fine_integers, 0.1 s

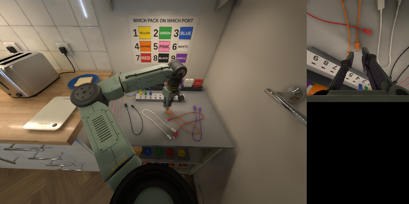R 679 -86 69, 7 5 -100, -57 82 0, 23. Base. Head 1 45. Camera 238 1 529, 71 1 -70, 1 -100 0
67853,-8611,6912,-9150,29182,377,2305,0,0,0,99,7775

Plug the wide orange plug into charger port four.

66891,-9416,5033,-9077,29202,372,2306,3,6,3,81,7775
